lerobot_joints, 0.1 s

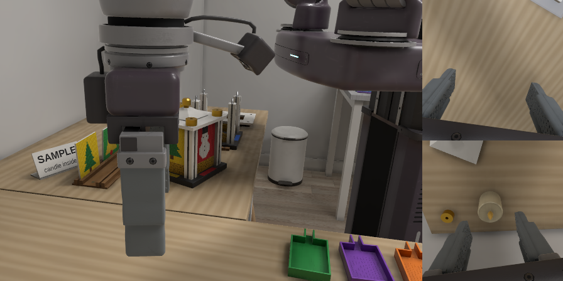R joints 32 71 0 60 6 40 -30, 553 -477 81, 16 -2 -99, 11 99 0, 58. L joints 43 55 -12 98 0 38 -43, 398 503 155, 0 0 -100, 0 100 0, 94. Torso joints 766. Base. Camera 372 800 314, -8 -94 -32, -100 8 3
{"right_j1.pos": 32.0, "right_j2.pos": 71.3, "right_j3.pos": 0.3, "right_j4.pos": 60.2, "right_j5.pos": 6.1, "right_j6.pos": 39.9, "right_j7.pos": -29.8, "right_grip.pos": 62, "left_j1.pos": 43.1, "left_j2.pos": 55.5, "left_j3.pos": -12.0, "left_j4.pos": 98.4, "left_j5.pos": 0.1, "left_j6.pos": 38.2, "left_j7.pos": -43.1, "left_grip.pos": 100, "t1.pos": 765.9, "forward.pos": 0.0, "left.pos": 0.0, "turn_left.pos": 0.0}

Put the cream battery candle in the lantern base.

{"right_j1.pos": 32.2, "right_j2.pos": 74.2, "right_j3.pos": 1.0, "right_j4.pos": 58.5, "right_j5.pos": 6.9, "right_j6.pos": 37.5, "right_j7.pos": -30.3, "right_grip.pos": 62, "left_j1.pos": 43.1, "left_j2.pos": 55.5, "left_j3.pos": -12.0, "left_j4.pos": 98.3, "left_j5.pos": 0.1, "left_j6.pos": 38.2, "left_j7.pos": -43.1, "left_grip.pos": 100, "t1.pos": 765.8, "forward.pos": 0.0, "left.pos": 0.0, "turn_left.pos": 0.0}
